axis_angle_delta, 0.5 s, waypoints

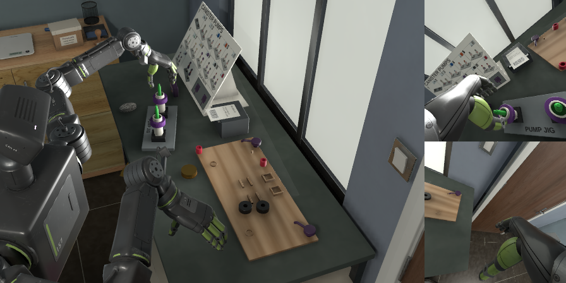R 425 -2 281, 0 0 -100, 100 0 0, 96, tips 15 -12 123, 21 106 124, 4 106 125, -13 107 122, -28 104 102. L 166 745 183, -3 3 -100, -86 -52 1, 62, tips 15 -8 125, 21 -85 125, 4 -85 126, -12 -86 122, -28 -87 110. Base. Camera 565 -705 1183, -11 75 -65, 99 15 0

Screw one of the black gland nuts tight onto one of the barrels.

right position: 0.1 0.0 0.0; rotation: 0.98 0.17 0.11 0.1
left position: 8.4 -8.4 -1.1; rotation: -0.01 -0.09 1.00 3.3; gripper: 4.6; thumb: 0.0 -0.8 0.0; index: 0.0 0.6 0.0; middle: 0.0 0.6 0.0; ring: 0.0 0.5 0.0; little: 0.0 0.5 0.0
base: 0.0 0.0 0.0
